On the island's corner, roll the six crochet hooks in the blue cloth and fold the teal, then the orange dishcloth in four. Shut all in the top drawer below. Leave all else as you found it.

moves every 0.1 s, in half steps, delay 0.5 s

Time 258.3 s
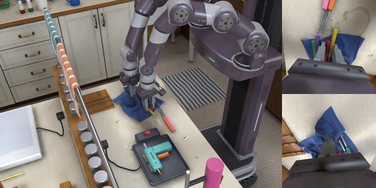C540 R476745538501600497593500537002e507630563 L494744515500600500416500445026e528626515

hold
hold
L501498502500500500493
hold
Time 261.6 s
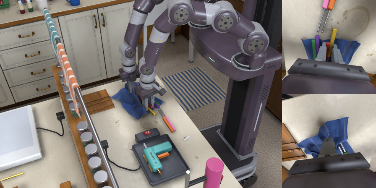C540 R475744546501600497593500537002e506628567 L494744515499600500416499445021e528625515

R500498510
R499498508
R499498508
R499498511
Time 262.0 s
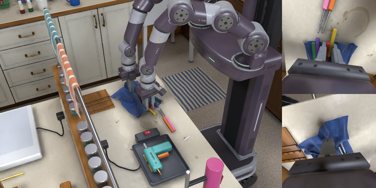C540 R474744548501600497593500537002e505628568 L495744515500600500416499445021e528625515

R500498510499500498500
R499498506 L503496500
hold
hold
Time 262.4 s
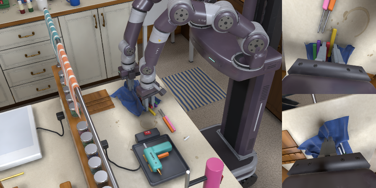C540 R474744550501600497593500537002e505628569 L494744515499600500416499445021e528625515

hold
hold
L505498493
L510498487
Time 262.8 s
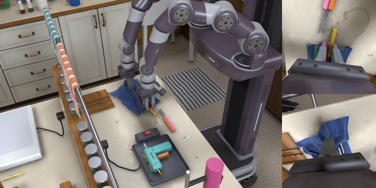C540 R474744552502600496593500537002e504628571 L495744515499600500416499445021e528625515

L512498483
L512496483
L510496487502498499500
L510496490
R503500500 L510494490500500500500
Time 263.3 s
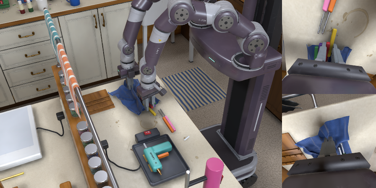C540 R473744551502600497593500537002e504628571 L495744514499600500416499445021e528625514

L510490490
L509486492
L509482492
L508478494
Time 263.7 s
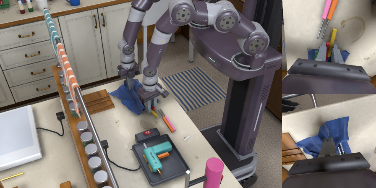C540 R473744551502600497593500537002e504628571 L497743511500600501417500444021e528624512

L507476497
L506484498
hold
hold
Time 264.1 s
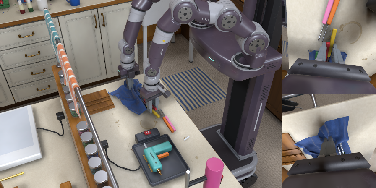C540 R474744551502600497593500537002e504628571 L499741509500600500417500445021e530621510

hold
hold
hold
hold
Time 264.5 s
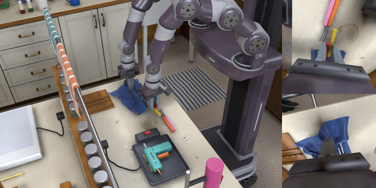C540 R474744551502600497593500537002e504628571 L500738508500600500417500445021e532619510

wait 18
R501498502501500502510 L518494488500502500505
R503498500501500502511 L536492474500506500500
R502496499 L542492469500508500500
R502496499500500500507 L543492471500508500500
R500496500 L543494473499506498500
R501496502 L544496475499506498500
R501490502501500502500 L547498475500508500500
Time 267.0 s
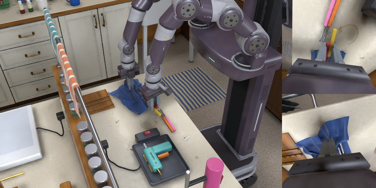C540 R474744552501600497593500537013e504627571 L502737506500600500416500446021e533617508

R500486503 L551498477500508500500
R499480506501500502500 L557498475500508500500
R498474507503500500500 L557500478500508500500
R496468508 L556500481499508498500
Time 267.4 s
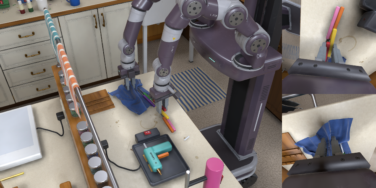C540 R474744551501600497593500537020e504627571 L511736500500600500413500450021e536614503

R495468509503500500503 L550502483499508498500
R494470512 L540502486500508500500
R494474512501500502500 L529502492500508500500
R491476515501500502500 L519504495
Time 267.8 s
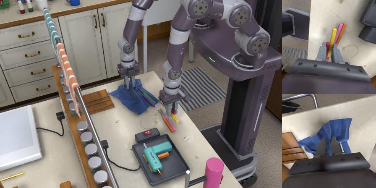C540 R473741552500600498593500537020e506624571 L522736494500600500410500456021e540612498

R489480519 L512506496
R487482526e499496508 L507510497e488510489
R484482531e493492521 L504514499
R480484536 L504516499
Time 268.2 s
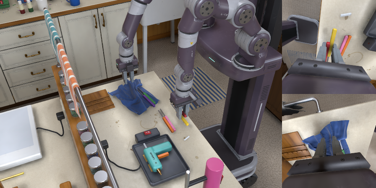C540 R472734554500600500593500537023e507620573 L531737491500600500408500461021e542611494

R480488536 L503516500
R488492523 L503510500
R496496508
R501498502
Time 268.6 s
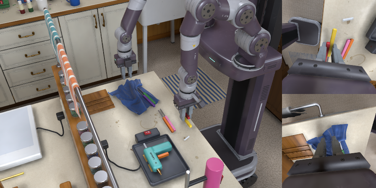C540 R469731558500600500593500537023e507618576 L534739490500600500407500462021e542613492

hold
hold
hold
L501502502
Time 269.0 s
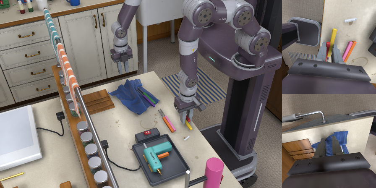C540 R465728564500600500593500537023e505617580 L534742490500600500407500462021e540616491

L501506502
L501506502
L503506500
L503506500
L503504500
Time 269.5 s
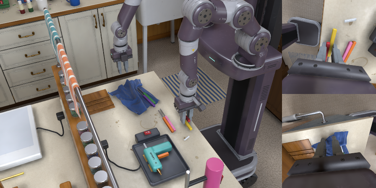C540 R465728564500600500593500537023e506617580 L534742490500600500407500462021e540616491

hold
hold
hold
hold
